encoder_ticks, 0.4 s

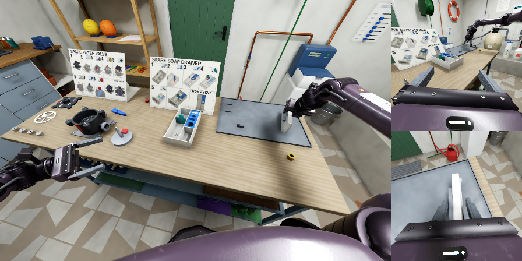R joints 82 81 -84 79 -55 -21 -62, 565 -625 90, 49 -37 -79, -59 -81 1, 44. L joints -27 80 8 101 -18 63 -133, 456 277 138, 27 -96 -7, -96 -26 -11, 110. Torso joints 694. Base. Camera 132 -16 544, 66 -13 -74, -20 -98 0
2983,2973,1095,2951,1419,1807,1339,44,1743,2962,2139,3199,1843,2763,534,110,694,0,0,2048

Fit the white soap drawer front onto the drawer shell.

2974,2965,1090,2938,1435,1810,1333,44,1743,2962,2139,3199,1843,2763,534,110,694,0,0,2048
